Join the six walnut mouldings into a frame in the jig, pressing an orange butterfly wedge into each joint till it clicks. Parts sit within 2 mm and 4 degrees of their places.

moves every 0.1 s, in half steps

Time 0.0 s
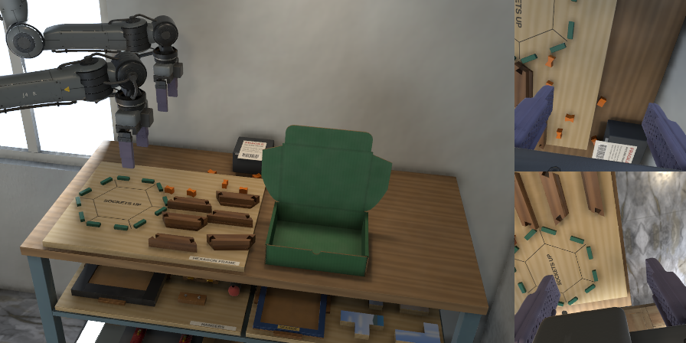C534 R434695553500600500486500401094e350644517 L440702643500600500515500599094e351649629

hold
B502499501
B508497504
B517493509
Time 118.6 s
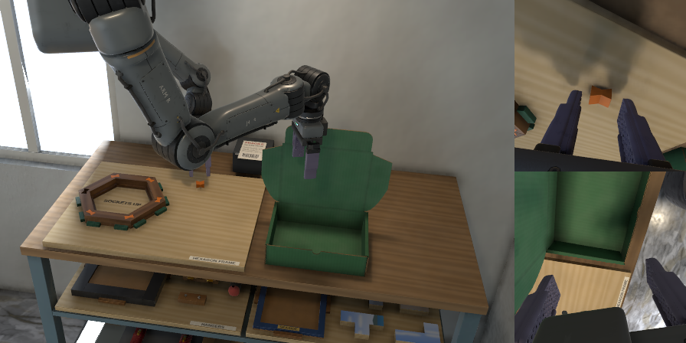C534 R535700556500600500522500403094e471649493 L464754624505590456599500511040e411638642

L502528487
L501522488
L500514493501500498460
L499508497
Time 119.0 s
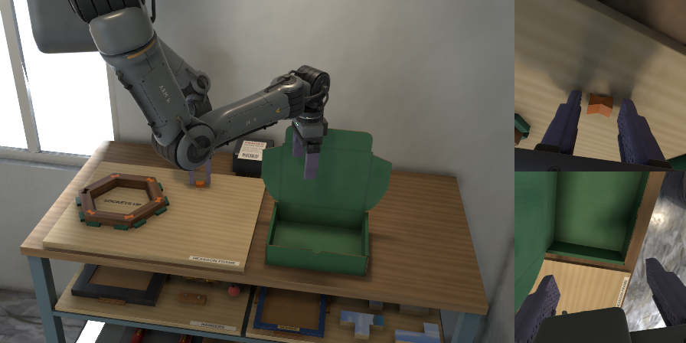C534 R535700556500600500522500403094e471649493 L464758622505590456599500511040e414640639

L498506499
hold
hold
hold
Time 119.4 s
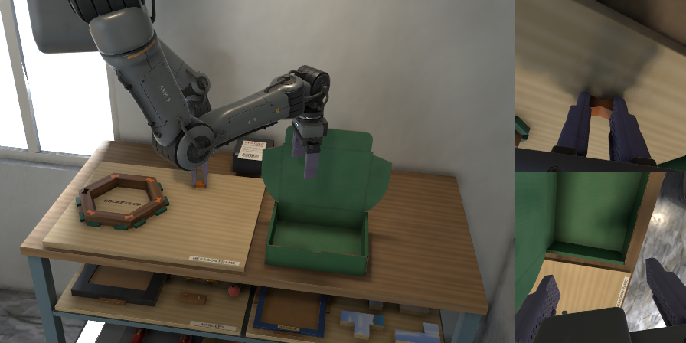C534 R535700556500600500522500403094e471649493 L464759622505590457599500511023e414640639

hold
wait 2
L501490498
L501480498502500501500
L498478499508500503500
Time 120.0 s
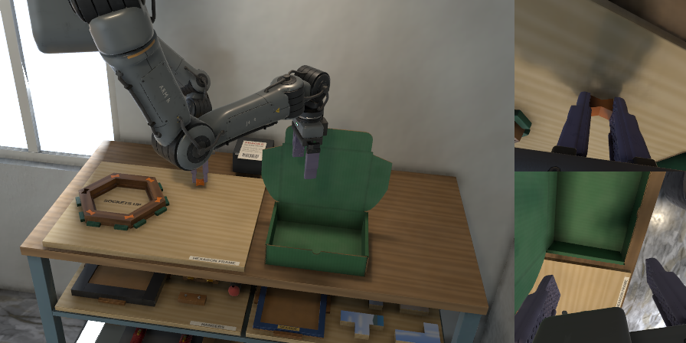C534 R535700556500600500522500403094e471649493 L464757622505590457599500511023e412639640

L499482497516500501500
L501492496525500503500
L501498498534500504500
L502500501537498503500
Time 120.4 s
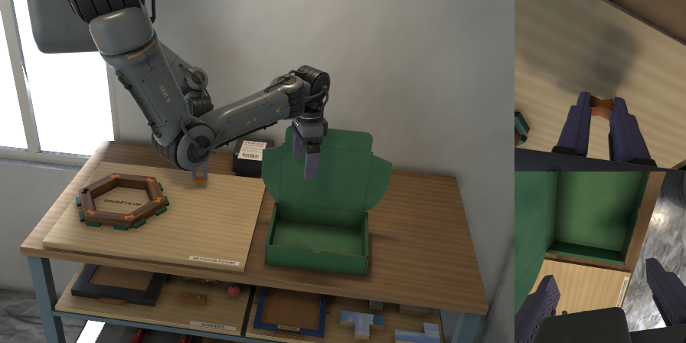C534 R535700556500600500522500403094e471649493 L464754621502598478599500511023e406638640

L499502502537498503500
L498502499538500505500
L501500498538500505500
L500500500538500505500
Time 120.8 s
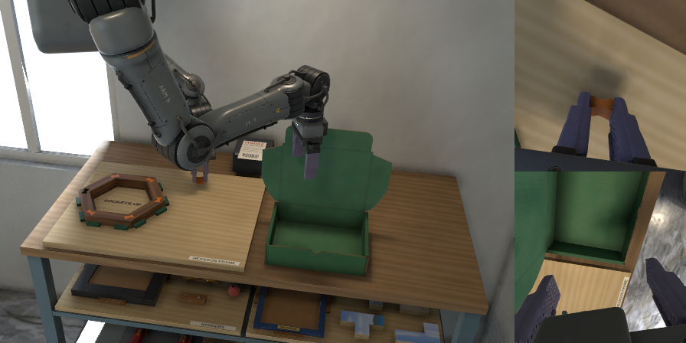C534 R535700556500600500522500403094e471649493 L464754621499600507599500512023e404639638

L501500503537500503500
L500498500537500503500
L500498500538500505500
L500498500538500505500
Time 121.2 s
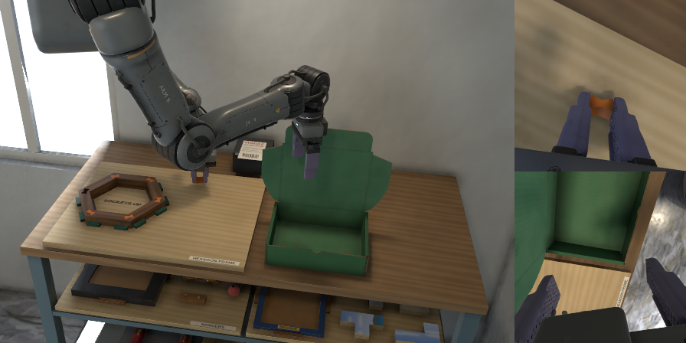C534 R535700556500600500522500403094e471649493 L464754622496594535599500512023e408641636

L500496500538500505500
L501496498537500506500
L501498498537500506500
L500506500537500503500
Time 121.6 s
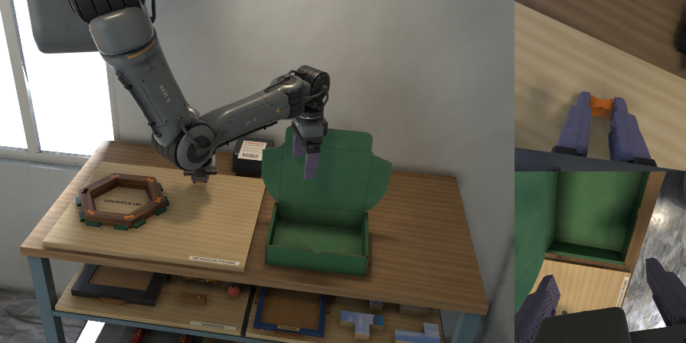C534 R535700556500600500522500403094e471649493 L464754621493582557599501512023e420645632

L499512502535500502500
L499512502527500504500
L500510500518498503500
L499510502509500501500
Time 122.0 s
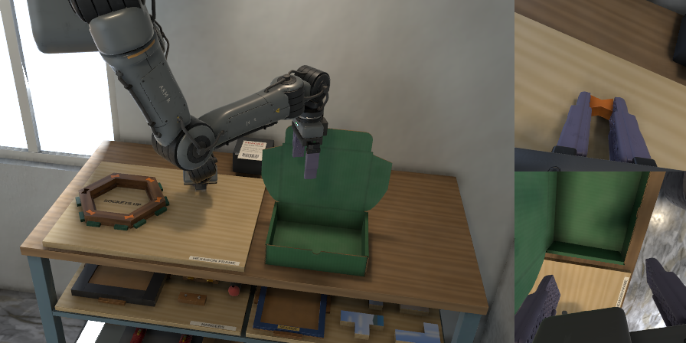C534 R535700556500600500522500403094e471649493 L464756622491567573599500512023e429648623

L500510500503500499517
L500506500500500500500
hold
hold
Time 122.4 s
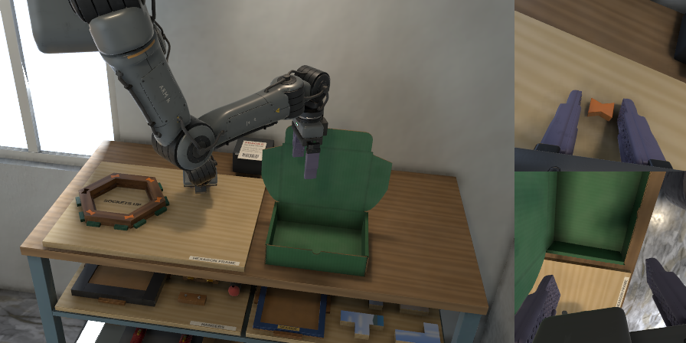C534 R535700556500600500522500403094e471649493 L464757622491567574599500512040e430649621

hold
hold
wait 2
L500490500493500500500
L499478497484500499500
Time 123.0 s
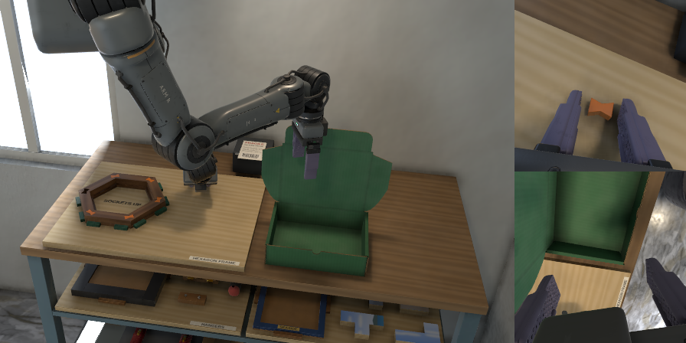C534 R535700556500600500522500402094e471649493 L464756621491570571599500512040e429648623

L498466499473500496500
L499462497466502496500
L503474499463502497500
L502492501463502497500
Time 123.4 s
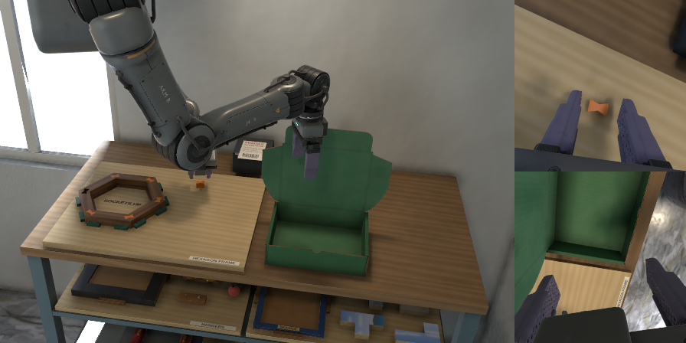C534 R535700556500600500522500403094e471649493 L464749621494586551599500511040e416643635

L501502503465504495500
L501504503465504495500
L502504504463504497500
L501504503463504497500
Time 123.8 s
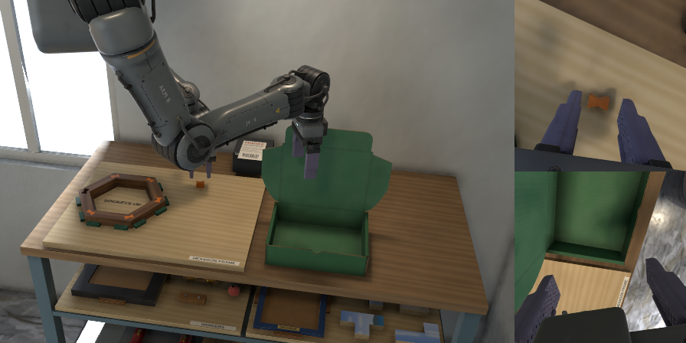C534 R535700556500600500522500403094e471649493 L465750622498597525600500508040e404641636

L499502502463504497500
L500502500465502498500
L501502498472502498500
L501502496481500499500
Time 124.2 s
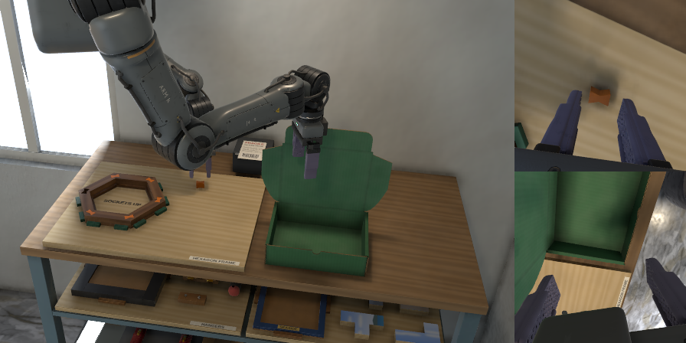C534 R535700556500600500522500403094e471649493 L465751621500600502600500506040e400639636

hold
L501502498497500501500
hold
hold
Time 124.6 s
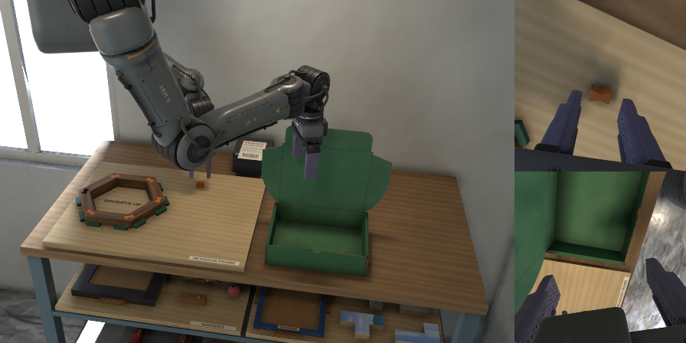C534 R535700556500600500522500403094e471649493 L464751621500600500600500506040e400639636

L500506500
L500514500
L500524500
L498532499
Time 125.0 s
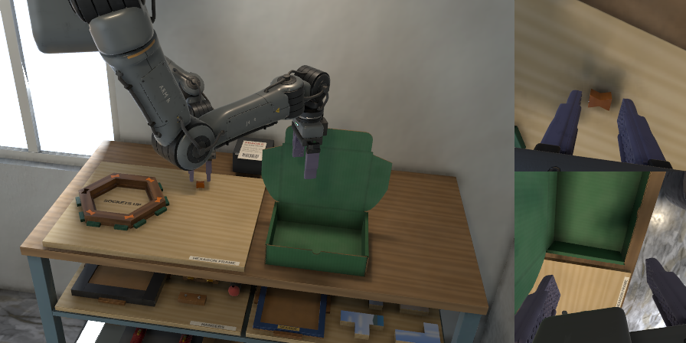C534 R535700556500600500522500403094e471649493 L464755621500600500600500506040e401640635

L499524497
L502512501501498498460
L500506500
L498504499500500500500
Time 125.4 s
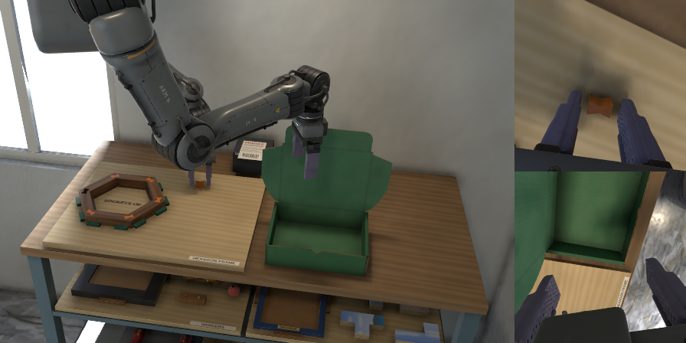C534 R535700556500600500522500403094e471649493 L464758621500600500600500507040e403642634

hold
hold
hold
hold
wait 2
